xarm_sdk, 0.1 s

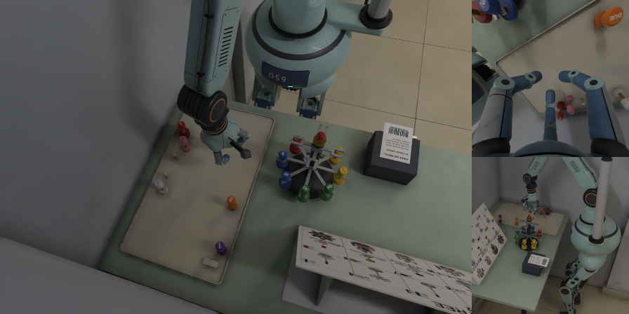R 394 -73 902, -16 7 -99, 53 -83 -14, 32, tips 0 -24 146, 21 12 146, -21 12 146. Base. Camera 770 129 1677, -41 -20 -89, -32 95 -7
arm.set_servo_cartesian([393.7, -72.6, 902.4, -171.7, 5.4, 33.4])
arm.set_gripper_position(194)
arm.move_thumb(0.0, -24.2, 146.4)
arm.move_index(20.9, 12.1, 146.1)
arm.move_middle(-21.0, 12.2, 146.4)
base.move(0.0, 0.0, 0.0)

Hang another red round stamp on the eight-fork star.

arm.set_servo_cartesian([378.2, -123.2, 900.0, -175.8, 6.7, 28.9])
arm.set_gripper_position(193)
arm.move_index(21.1, 12.1, 146.1)
arm.move_middle(-21.2, 12.2, 146.3)
